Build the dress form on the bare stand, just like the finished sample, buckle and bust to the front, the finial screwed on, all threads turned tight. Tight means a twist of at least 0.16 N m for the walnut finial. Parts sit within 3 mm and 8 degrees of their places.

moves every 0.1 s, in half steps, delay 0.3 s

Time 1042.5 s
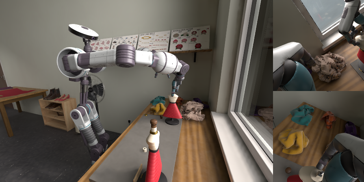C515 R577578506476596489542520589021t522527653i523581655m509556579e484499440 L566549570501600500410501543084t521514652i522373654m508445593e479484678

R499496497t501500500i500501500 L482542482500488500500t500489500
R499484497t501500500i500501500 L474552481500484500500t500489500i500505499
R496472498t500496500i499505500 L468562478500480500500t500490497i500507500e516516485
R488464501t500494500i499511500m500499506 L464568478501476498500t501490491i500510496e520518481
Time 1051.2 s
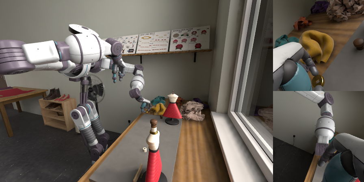C515 R465537474484598507543500590031t522522654i521594655m509554592e380497374 L521632543503600501421503438015t525467634i526420635m509444578e505534630

L548406470500536500500t499496498i501506498e503426517
L549406468499538502500i501507497e500428518
L549410466499538502500i501506498e499436517
L552412465497538501500i501507497e497440516
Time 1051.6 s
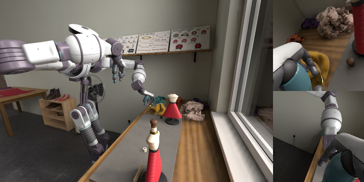C515 R465537474484598507543500590031t522522654i521594655m509554592e380497374 L530613538502600501410503456014t525467634i526420635m509444578e506519633

L553414463498538499500t500494497i501508497e496444513
L552416461498538499500t500493497i501509496e496448509
L556416456498538499500t501492496i502510495e496452503
L559420455497536501500t501491496i502511495e496456498
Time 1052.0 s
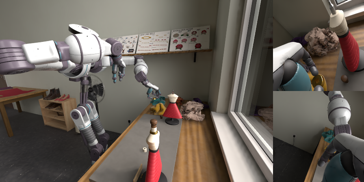C515 R465537474484598507543500590031t522522654i521594655m509554592e380497374 L540594530502600501402502482014t524467634i526420635m509444578e506506636

L564424453497536501500e500464491
L568428450497534501500t500491496e501468483
L575440449498532499500e506478474
L578450448498528499500e507486466
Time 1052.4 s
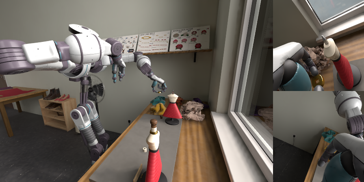C515 R465537474484598507543500590031t522522654i521594655m509554592e380497374 L551577522502600501400502508014t524467634i526420635m509444578e506495636

L572474452498524499500e512500461
L562494459498518499500e511510463
L543512470498512499500e509518471
L526514479498506499500e504514482
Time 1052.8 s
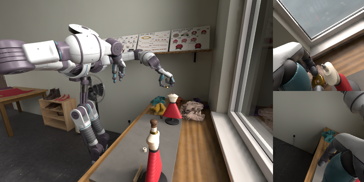C515 R465537474484598507543500590031t522522654i521594655m509554592e380497374 L566564512502600500405502531014t524467634i526420635m509444578e507490630

L509514491e502510492
L501508498498500499500t500494497i502508497e500506500
Lt500497498i501505498
hold
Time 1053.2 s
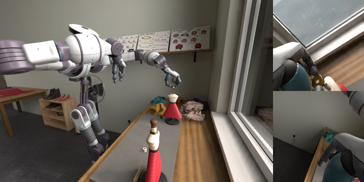C515 R466537474484598507543500590031t522522654i521594655m509554592e380497374 L575564505502600500408502540014t524467634i526420635m509444578e509492623

hold
hold
L500502500
L500502500
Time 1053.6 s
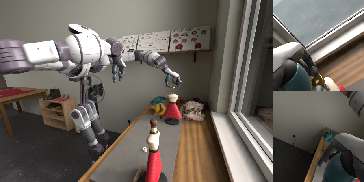C515 R465537474484598507543500590031t522522654i521594655m509554592e380497374 L575565505502600499408502540014t524467634i526420635m509444578e509492623

hold
hold
L500506500
L501510498
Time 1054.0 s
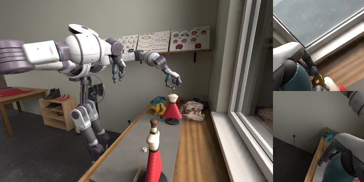C515 R465537474484598507543500590031t522522654i521594655m509554592e380497374 L576566505502600499408502540014t524467634i526420635m509444578e509493623

L501516498500498500500
L500516500
L500520500
L500520500
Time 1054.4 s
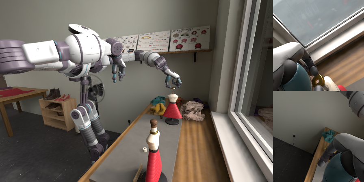C515 R465537474484598507543500590031t522522654i521594655m509554592e380497374 L576567504502600499408502540014t524467634i526420635m509444578e509493623

L500524500
L500526500
L500530500e501510498
L502530501e502510496
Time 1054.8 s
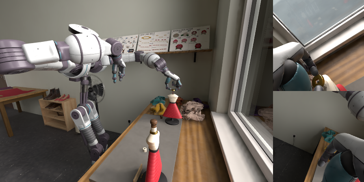C515 R465537474484598507543500590031t522522654i521594655m509554592e380497374 L576571504502600499408502539014t524467634i526420635m509444578e509495623

L500528500e501512498
L500524500e503514499
L500514500e500506500
hold
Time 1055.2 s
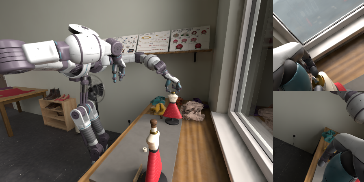C515 R465537474484598507543500590031t522522654i521594655m509554592e380497374 L576576504502600499408502539014t524467634i526420635m509444578e510498622

Lt499496498i501506498
Li501507497
Li501506498
Lt500499499i500502499
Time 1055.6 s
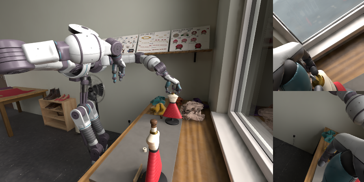C515 R465537474484598507543500590031t522522654i521594655m509554592e380497374 L576579504502600499408503539014t524467633i526419635m509444578e510499622

L500502500t500501500i500499500
hold
L500498500t500502500i500499500
L500490500i500499500
L500480500t500504500i499496500
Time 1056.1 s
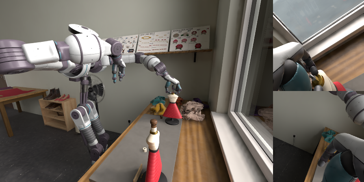C515 R465537474484598507543500590031t522522654i521594655m509554592e380497374 L576579504502600499408502539015t524467633i526419635m509444578e510499622

L500466500t500506500i499492500m500501504
L500462500501500503500t500508502i499491500m500502508
L500464500t500505500m500501511
L501472498501500503500m500500509
